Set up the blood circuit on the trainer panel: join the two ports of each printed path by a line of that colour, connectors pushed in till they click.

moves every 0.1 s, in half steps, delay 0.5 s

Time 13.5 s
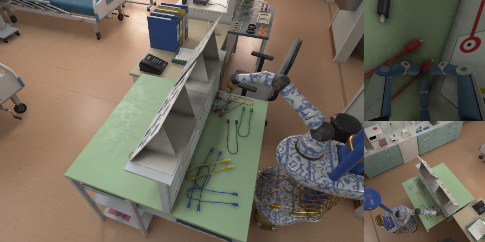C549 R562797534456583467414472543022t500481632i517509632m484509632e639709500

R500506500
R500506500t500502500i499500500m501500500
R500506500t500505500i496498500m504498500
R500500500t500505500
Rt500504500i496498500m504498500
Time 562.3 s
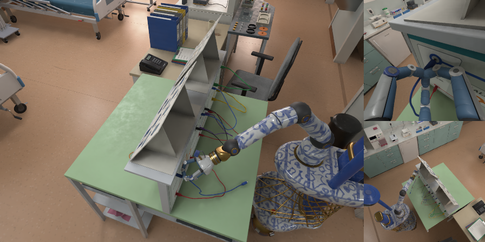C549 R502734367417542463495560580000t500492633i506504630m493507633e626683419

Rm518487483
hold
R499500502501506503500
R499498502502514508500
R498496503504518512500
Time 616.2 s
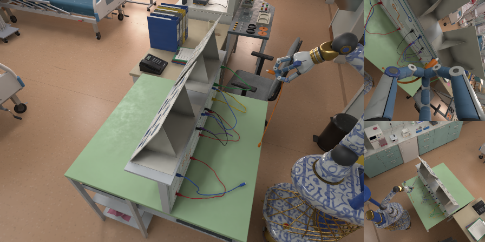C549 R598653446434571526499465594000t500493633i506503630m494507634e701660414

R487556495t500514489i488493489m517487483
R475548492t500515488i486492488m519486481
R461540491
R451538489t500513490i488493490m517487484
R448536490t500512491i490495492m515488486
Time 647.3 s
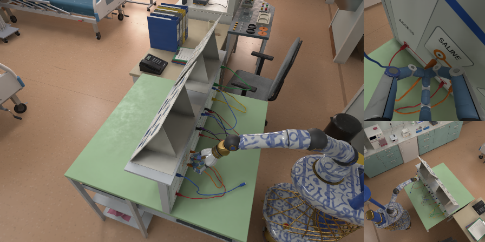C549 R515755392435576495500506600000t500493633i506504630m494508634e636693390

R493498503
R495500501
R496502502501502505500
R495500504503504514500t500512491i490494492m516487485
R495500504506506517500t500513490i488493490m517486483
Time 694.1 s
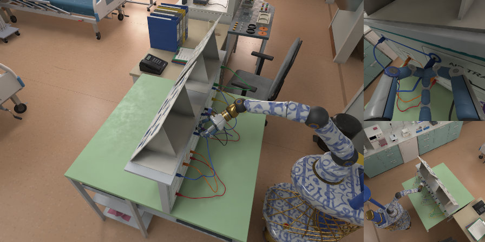C549 R523734426421549463504564577000t500493633i506504631m494508634e643684413

R499498502504518512500
R499500506505516510500
R494500506503508507500
R490500505
R487500506
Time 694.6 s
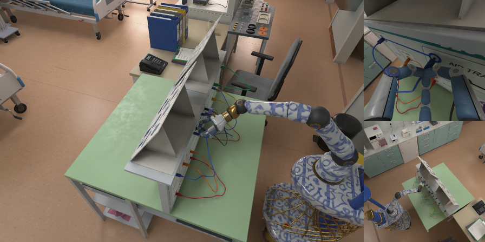C549 R523734426418547466504564577000t500493633i506504631m494508634e644683412

R486502508
R483502509500502500500
R480502509
R479504508
R476504509
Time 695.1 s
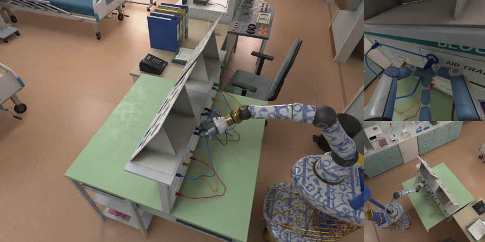C549 R522734427412541476507562578000t500493633i506504631m494508634e647680410

R474504508
R479500511
R476500513
R473502514
R493504503500500500500
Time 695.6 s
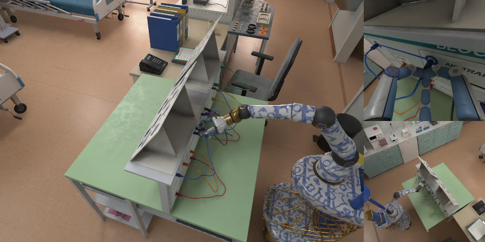C549 R521734428412541476508562578000t500493633i506504631m493508634e645681411

R495502504
Rm520485481
hold
hold
hold
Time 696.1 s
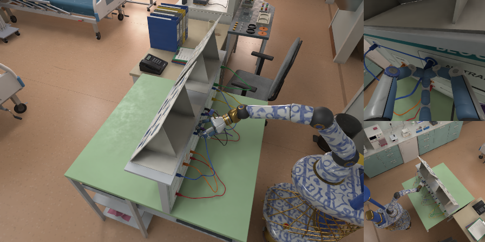C549 R520734427412541476507562578001t500493632i505504630m492508634e644682411

R497502505502502501500
R500502504t500510492i491494491m515488485
R503500502t500496498i504501498m501496493
R506500501t500483500i516509501m487504497
R512498500t500480500i518511503m482507499
R517496499t500482500i515509503m481509501
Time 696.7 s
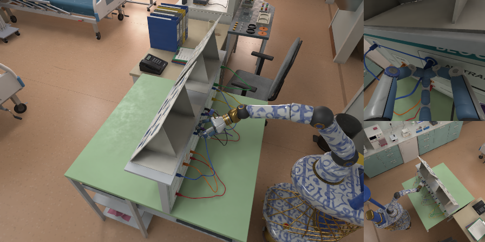C549 R520734427412541476507562578000t500493633i505504630m493508635e645681411

R520496498t500492500m490505501
R526492499t500498500m497502500
R542488500504500500500
R559486498510502499500t500501500
R576488494519502500500
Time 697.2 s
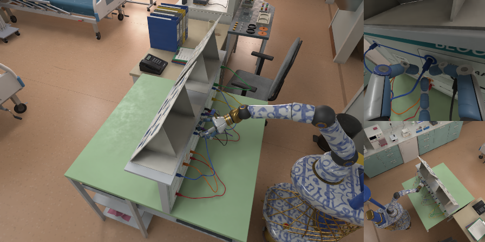C549 R522734428412541477508561578029t500476633i519511632m482511632e647680411

R587490491526500499500
R594492491530500497500
R595494489533500496500
R593494488534500494500
R593494488533500492500
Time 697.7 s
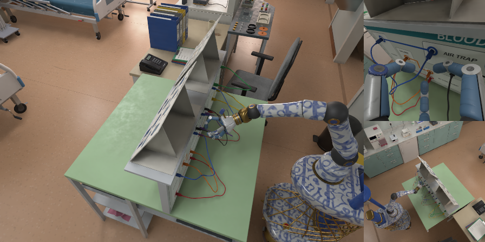C549 R536731427411542481508555583040t500472633i524514632m476515632e660671409

R594496487531500491500
R593496488531500491500
R583498489528498491500
R573498490524498491500e578502495
R569496490521498492500e568504464
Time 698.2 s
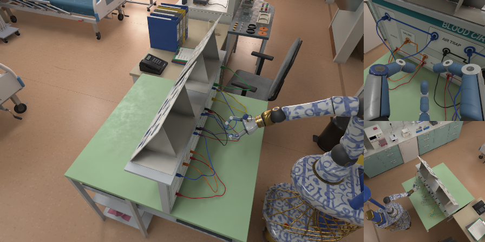C549 R560729425412547493509530595040t500472633i524514632m476515632e681662407

R566496491521498492500e560508435
R561500492521500492500
R549500497517500491500
R534500497511498493500
R517500499
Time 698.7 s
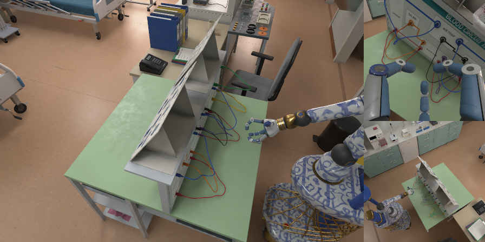C549 R585727423416553507509502600040t500472633i524514632m476515632e712660405

hold
R499500502
hold
hold
hold
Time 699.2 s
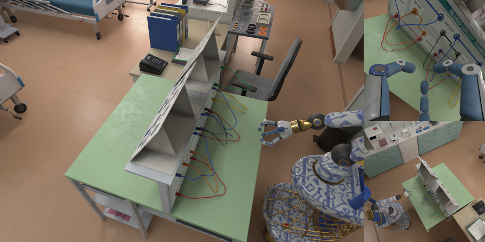C549 R597727421419557513508488599040t500472633i524514632m476515632e721663392

hold
hold
hold
hold
hold
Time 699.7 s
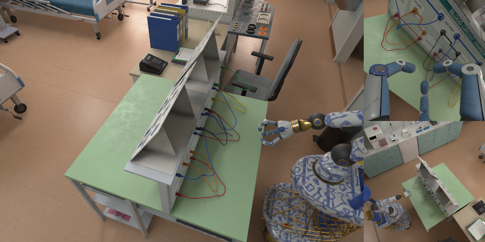C549 R597727421419557513508488599040t500472633i524514632m476515632e721663392

hold
hold
hold
hold
hold
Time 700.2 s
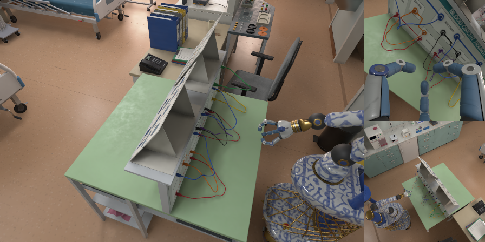C549 R597727421419557513508488599040t500472633i524514632m476515632e721663392

done
